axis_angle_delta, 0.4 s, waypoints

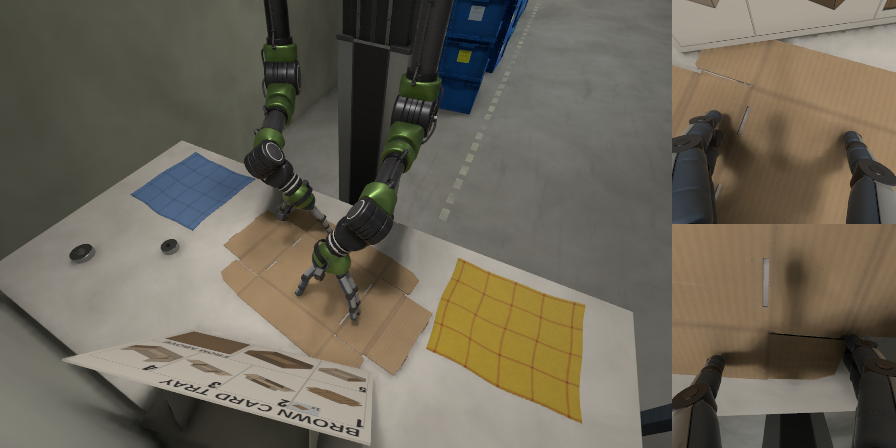R 372 55 17, -16 0 -99, 11 -99 -1, 126, tips 0 -75 145, 12 74 147, -12 74 147. L 553 253 23, 44 15 -89, 16 -98 -8, 126, tips 0 75 146, 12 -74 146, -12 -74 147. Base. Camera 818 469 693, -54 -37 -76, -55 83 -2

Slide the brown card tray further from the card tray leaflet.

right position: 0.6 0.2 -1.0; rotation: 0.75 0.08 0.65 4.8; gripper: 11.7; thumb: 0.0 0.0 0.0; index: 0.0 -3.1 0.7; middle: 0.0 0.0 0.1
left position: 0.3 0.3 -0.4; rotation: 0.95 0.28 0.12 1.0; gripper: 11.7; thumb: 0.0 -0.6 0.3; index: 0.0 0.0 0.0; middle: 0.0 0.1 0.0
base: 0.0 0.0 0.0
